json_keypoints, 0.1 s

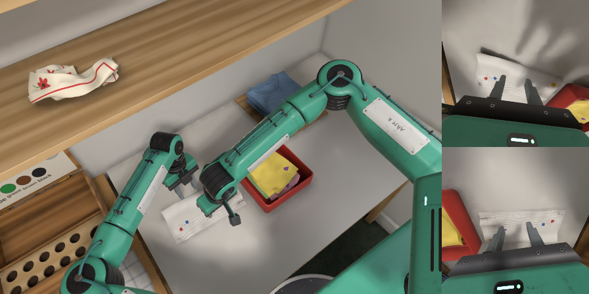R 497 133 79, 13 3 -99, -13 99 1, 48. L 605 177 70, -19 -3 -98, 18 -98 0, 43. Base. Camera 134 279 938, 52 -26 -81, -53 -84 -7
{"right": {"points": [481.3, 129.9, 197.6, 501.6, 99.3, 78.4, 492.8, 166.9, 79.0]}, "left": {"points": [628.4, 181.0, 188.1, 610.8, 146.4, 70.3, 599.3, 207.9, 70.6]}, "base": [0.0, 0.0, 0.000]}

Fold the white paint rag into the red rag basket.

{"right": {"points": [484.8, 141.5, 185.6, 499.4, 107.8, 66.0, 495.0, 178.8, 66.6]}, "left": {"points": [625.5, 162.9, 169.0, 606.5, 129.4, 50.7, 601.1, 194.8, 51.3]}}
